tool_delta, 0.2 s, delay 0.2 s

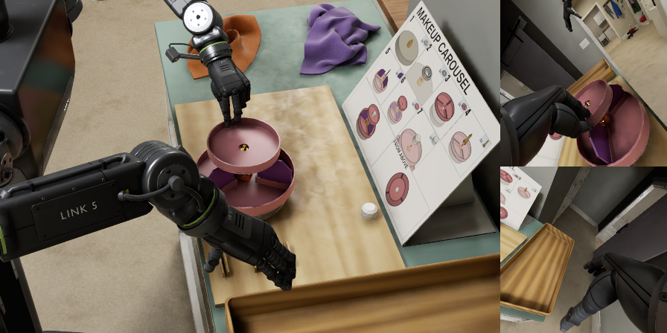R -3 827 653, 0 100 0, 100 0 -8, 81, tips 13 -10 103, 18 89 104, 3 90 105, -11 90 102, -24 88 86. L -40 1054 1198, 14 94 -30, -41 33 85, 0, tips 13 -32 104, 20 -42 106, 4 -43 106, -8 -36 47, -18 -35 43. Base. Camera 1205, 0 70 71, 100 0 0

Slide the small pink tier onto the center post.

R500500500 L501502505500500500500t503481493i497508497m500509495r500501501l500500500 B500500500
